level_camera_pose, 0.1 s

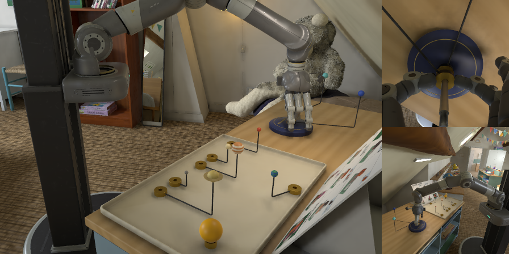R 377 435 1160, 4 100 1, 0 1 -100, 27, tips 0 -27 157, 30 95 176, 0 23 159, -30 94 176. Base. Camera 1207, 0 38 92, 100 0 0
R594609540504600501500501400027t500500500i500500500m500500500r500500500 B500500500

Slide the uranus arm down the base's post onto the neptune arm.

R594612539505600501500501400012t500512495m500481492r500501500
